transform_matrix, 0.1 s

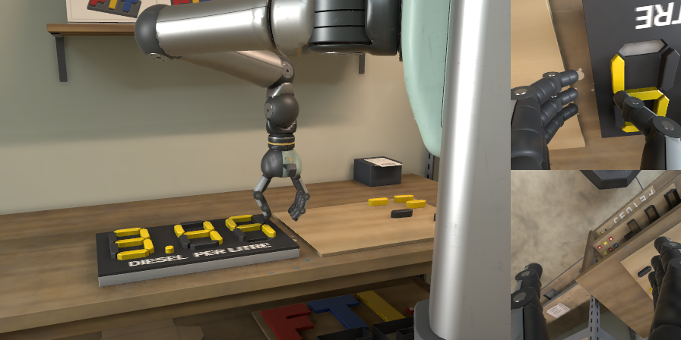R 396 -144 277, 0 0 -100, 0 100 0, 126, tips 0 -75 145, 23 74 147, 0 74 147, -23 74 147. L 367 403 75, 0 1 -100, -41 91 1, 42, tips 0 31 145, 23 -29 146, 0 -29 146, -23 -29 146. Base. Camera -683 144 425, 93 28 -23, 29 -96 -1
right matrix: -1.000 0.000 -0.001 0.396 0.000 1.000 -0.002 -0.144 0.001 -0.002 -1.000 0.277; gripper: 0.126; thumb: 0.000 -0.075 0.145; index: 0.023 0.074 0.147; middle: 0.000 0.074 0.147; ring: -0.023 0.074 0.147
left matrix: -0.913 -0.408 -0.002 0.367 -0.408 0.913 0.007 0.403 -0.001 0.007 -1.000 0.075; gripper: 0.042; thumb: 0.000 0.031 0.145; index: 0.023 -0.029 0.146; middle: 0.000 -0.029 0.146; ring: -0.023 -0.029 0.146
base: 0.000 0.000 0.000

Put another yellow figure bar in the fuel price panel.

right matrix: -1.000 0.000 -0.002 0.397 0.000 1.000 -0.002 -0.144 0.002 -0.002 -1.000 0.277
left matrix: -0.965 -0.263 -0.002 0.404 -0.263 0.965 0.005 0.370 0.001 0.006 -1.000 0.077; gripper: 0.041; thumb: 0.000 0.030 0.145; index: 0.023 -0.028 0.146; middle: 0.000 -0.028 0.146; ring: -0.023 -0.028 0.146
